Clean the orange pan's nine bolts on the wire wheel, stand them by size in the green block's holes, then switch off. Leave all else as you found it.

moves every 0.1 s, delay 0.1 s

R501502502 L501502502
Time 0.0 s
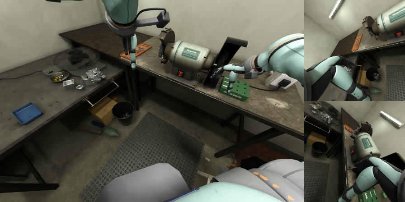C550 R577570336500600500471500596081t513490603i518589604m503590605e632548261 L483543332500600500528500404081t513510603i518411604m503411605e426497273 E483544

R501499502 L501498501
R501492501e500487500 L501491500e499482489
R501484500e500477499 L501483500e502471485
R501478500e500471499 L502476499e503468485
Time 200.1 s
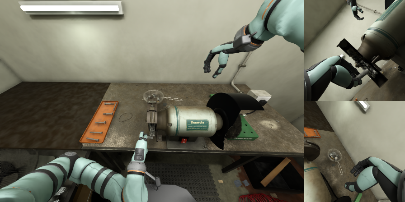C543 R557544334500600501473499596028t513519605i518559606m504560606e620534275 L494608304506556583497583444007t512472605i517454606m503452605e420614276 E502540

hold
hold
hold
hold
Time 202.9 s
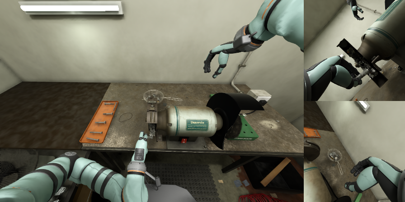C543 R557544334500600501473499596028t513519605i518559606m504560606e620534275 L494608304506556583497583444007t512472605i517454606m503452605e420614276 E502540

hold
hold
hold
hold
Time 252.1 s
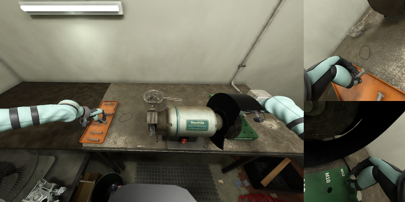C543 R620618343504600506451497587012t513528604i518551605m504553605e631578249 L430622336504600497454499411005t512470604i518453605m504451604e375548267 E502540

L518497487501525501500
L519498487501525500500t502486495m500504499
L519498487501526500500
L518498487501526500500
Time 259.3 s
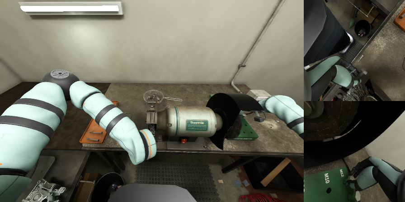C543 R619616343504600506451497587017t513525605i518553605m503556606e631577249 L495610304511548587504412547005t513469604i518452605m504451605e435545310 E502540

R500471500m500503500
R501462500
R501455500
R501450501
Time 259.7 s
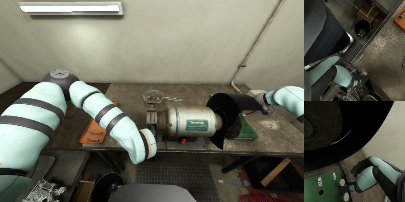C543 R620603344504600506451497587027t513519605i518559605m503560606e633570250 L495610305511548587504412547005t512469604i518453605m503451605e435545310 E502540

R500447502
R498445504499501501500
R496445506498502502500
R494446507497502502500
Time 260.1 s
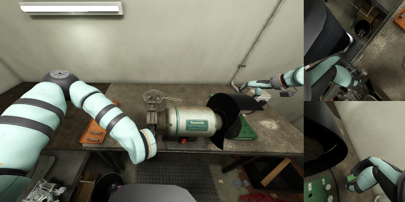C543 R620580345503600505452497588028t513519605i518559605m503560606e633559254 L495610305511547587504412547005t512469604i518453605m503451605e435545310 E502540

R489451506498502502500
R481456503498503501500
R470466498498504501500
R460476493499505501500
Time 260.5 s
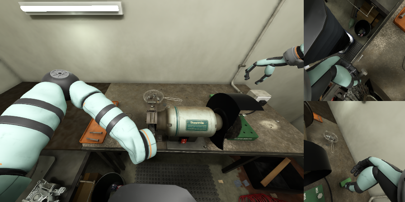C543 R615558348501600501455499589028t513519605i518559605m503560606e629549263 L495610305511548587504412547005t512469604i518453605m503451605e436545310 E502540

R453486488500505500500
R447491485500505500500
R445493485500505501500
R444494485500505501500
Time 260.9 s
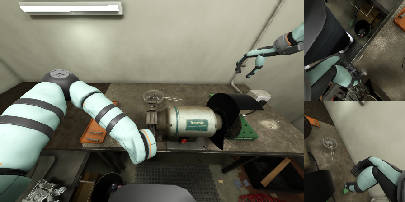C543 R595550344501600500462500593028t513519605i518559605m503560606e628544264 L495610305511547587504412547005t512469604i518453605m503451605e436545310 E502540

R444494484500505501500
R445493484500505501500
R451494486500504501500
R458496488500503501500 Lt504486495i499509496m501506497
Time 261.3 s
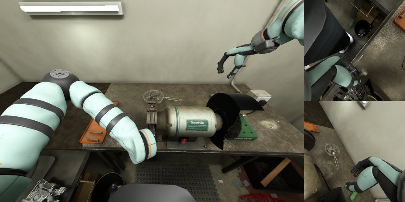C543 R570546337501600500470500595028t513519605i518559605m503560606e624539269 L495610305511548587504412547005t512469604i518453605m503451605e436545310 E502540

R470497492500502501500
R482498495500502501500
R492500496
hold
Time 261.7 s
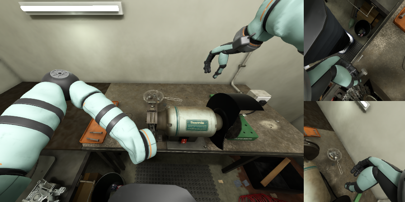C543 R557544334500600500474500596028t513519605i518559605m503560606e619535275 L495610305511548587504412547005t513469604i518453605m505451604e436545310 E502540

R500501499
hold
hold
hold
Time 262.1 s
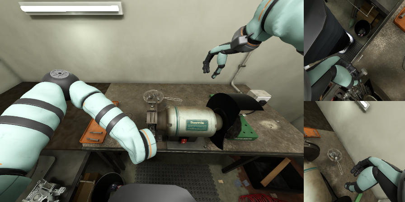C543 R556544334500600500474500597028t513519605i518559605m503560606e619535276 L495610305511548587504412547005t513469604i518453605m505451604e436545310 E502540

hold
hold
hold
hold
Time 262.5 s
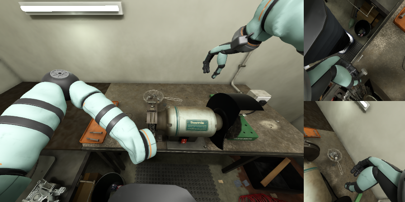C543 R556544334500600500474500597028t513519605i518559605m503560606e619535276 L495610305511548587504412547005t513469604i518453605m505451604e436545310 E502540

hold
hold
hold
L500500500
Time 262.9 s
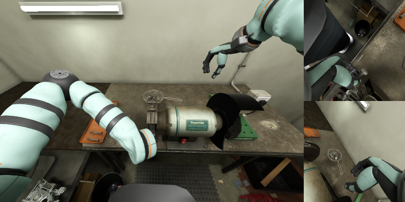C543 R556544334500600500474500597028t513519605i518559605m503560606e619535276 L495610305511548587504412547005t513469604i518453605m505451604e436545310 E502540

hold
hold
hold
hold
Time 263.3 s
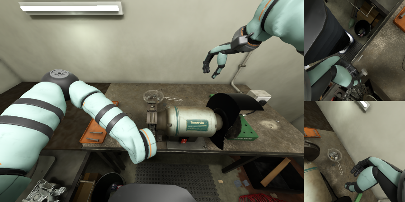C543 R556544334500600500474500597028t513519605i518559605m503560606e619535276 L495610305511548587504412547005t512469604i518453605m505451605e436545310 E502540

hold
hold
hold
Lt505486495i499508497m499506497
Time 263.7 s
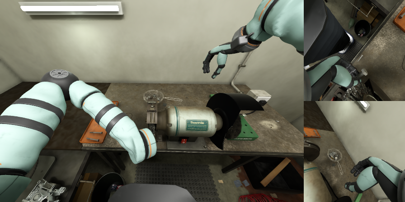C543 R556544334500600500474500597028t513519605i518559605m503560606e619535276 L495610305511548587504412547005t512469604i518453605m505451605e436545310 E502540

hold
hold
hold
hold
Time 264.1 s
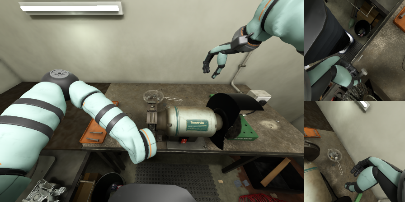C543 R556544334500600500474500597028t513519605i518559605m503560606e619535276 L495610305511548587504412547005t513469604i517452605m504450604e436545310 E502540

hold
hold
hold
hold
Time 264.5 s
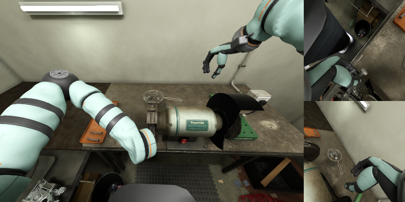C543 R556544334500600500474500597028t513519605i518559605m503560606e619535276 L495610305511548587504412547005t513469604i517452605m503450604e436545310 E502540

hold
hold
hold
hold
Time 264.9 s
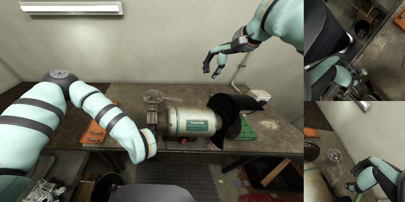C543 R556544334500600500474500597028t513519605i518559605m503560606e619535276 L495610305511548587504412547005t513469604i517452605m503450604e436545310 E502540

hold
hold
hold
hold
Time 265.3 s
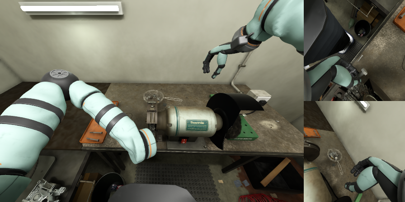C543 R556544334500600500474500597028t513519605i518559605m503560606e619535276 L495610305511548587504412547005t513469604i517452605m503450604e436545310 E502540

hold
hold
hold
hold
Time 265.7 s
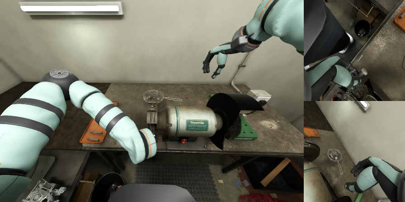C543 R556544334500600500474500597028t513519605i518559605m503560606e619535276 L495610305511548587504412547005t513469604i517452605m503450604e436545310 E502540

hold
hold
hold
hold
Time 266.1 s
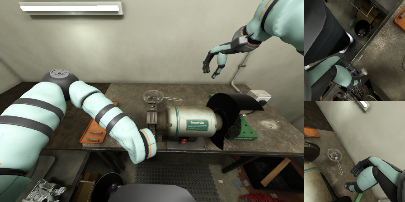C543 R556544334500600500474500597028t513519605i518559605m503560606e619535276 L495610305511548587504412547005t513469604i517452605m503450604e436545310 E502540

hold
hold
hold
hold
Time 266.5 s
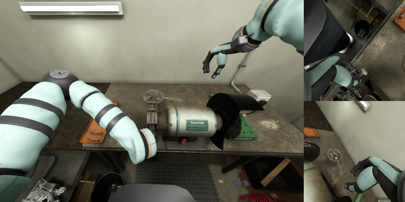C543 R556544334500600500474500597028t513519605i518559605m503560606e619535276 L495610305511548587504412547005t513469604i517452605m503450604e436545310 E502540

hold
hold
hold
hold
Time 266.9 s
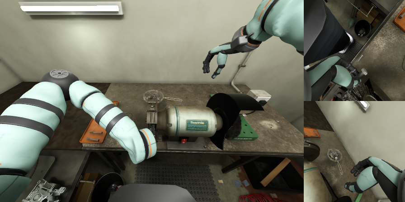C543 R556544334500600500474500597028t513519605i518559605m503560606e619535276 L495610305511548587504412547005t513469604i517452605m503450604e436545310 E502540

hold
Lt503486495
hold
hold
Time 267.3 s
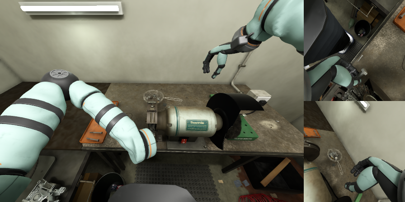C543 R556544334500600500474500597028t513519605i518559605m503560606e619535276 L495610305511548587504412547005t513469604i517452605m503450604e436545310 E502540

hold
hold
hold
hold
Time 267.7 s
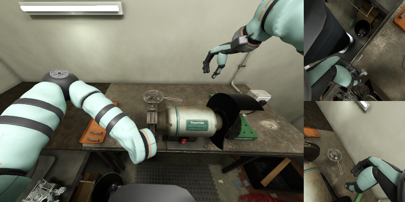C543 R556544334500600500474500597028t513519605i518559605m503560606e619535276 L495610305511548587504412547005t512469604i517452605m503450604e436545310 E502540

hold
hold
hold
hold
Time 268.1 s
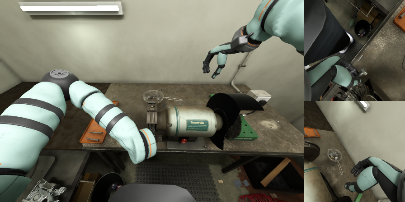C543 R556544334500600500474500597028t513519605i518559605m503560606e619535276 L495610305511548587504412547005t512469604i517452605m503450604e436545310 E502540

hold
hold
hold
hold
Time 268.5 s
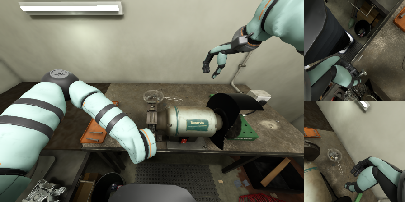C543 R556544334500600500474500597028t513519605i518559605m503560606e619535276 L495610305511548587504412547005t512469604i517452605m503450604e436545310 E502540

hold
hold
hold
hold
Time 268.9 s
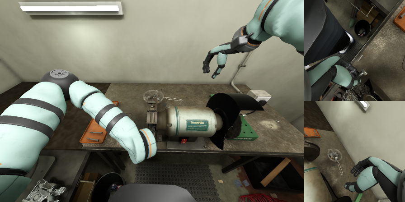C543 R556544334500600500474500597028t513519605i518559605m503560606e619535276 L495610305511548587504412547005t512469604i517452605m503450604e436545310 E502540

hold
hold
hold
hold
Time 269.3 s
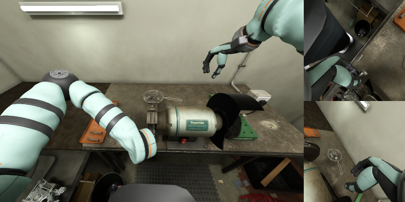C543 R556544334500600500474500597028t513519605i518559605m503560606e619535276 L495610305511548587504412547005t512469604i517452605m503450604e436545310 E502540

hold
hold
hold
hold
